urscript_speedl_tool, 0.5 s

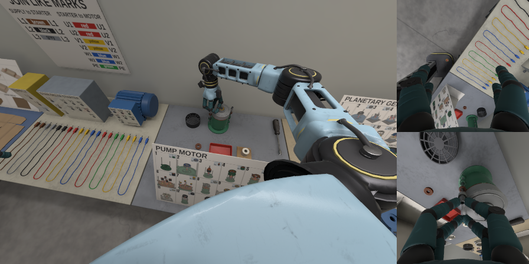R 78 521 469, 15 97 -18, 76 0 65, 4, tips 18 -11 130, 19 9 131, -19 5 130, -19 -5 130. L -494 332 74, 0 100 0, -44 0 90, 112, tips 19 66 131, 19 -66 131, -19 -66 131, -19 66 131. Base. Head -26 57. Camera 685, 0 84 54, 100 0 0

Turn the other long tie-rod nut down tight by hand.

speedl(in_tool([0.012, -0.027, -0.003, 0.45, 0.00, 1.82]), a=5) # right
rq_move(255) # right
set_thumb([0.000, 0.000, 0.000]) # right
set_index([0.000, 0.000, 0.000]) # right
set_middle([0.000, 0.000, 0.000]) # right
set_ring([0.000, 0.000, 0.000]) # right
speedl(in_tool([0.000, 0.000, 0.000, 0.00, 0.00, 0.00]), a=5) # left
rq_move(0) # left
set_thumb([0.000, 0.000, 0.000]) # left
set_index([0.000, 0.000, 0.000]) # left
set_middle([0.000, 0.000, 0.000]) # left
set_ring([0.000, 0.000, 0.000]) # left
set_base([0.000, 0.000, 0.000])
set_head([0.00, 0.00])
